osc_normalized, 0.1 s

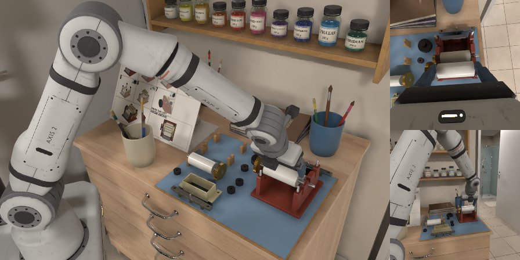R 662 -24 137, 42 30 -86, 57 -82 -1, 93. Camera 295 -613 722, 19 80 -57, 96 -27 -7

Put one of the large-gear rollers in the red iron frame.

[0.002, 0.000, -0.015, 0.000, 0.000, 0.000, -0.50]
